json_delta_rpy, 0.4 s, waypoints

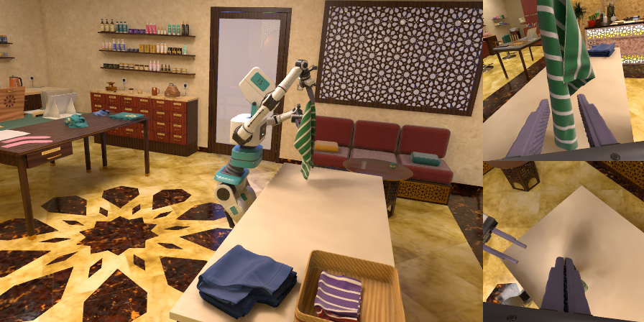R 470 -54 570, 32 37 -87, 58 -80 -13, 2. L 411 117 353, 30 -91 -28, -95 -31 0, 46. Base. Camera 628 -2376 857, -24 92 -30, 96 27 5

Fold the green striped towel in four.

{"right": {"position": {"x": -2.7, "y": -0.6, "z": 6.8}, "rotation": {"roll": 1.1, "pitch": -0.4, "yaw": 0.2}, "grip": 0.00}, "base": {"forward": 0.2, "left": 0.0, "turn_left": 0.0}}
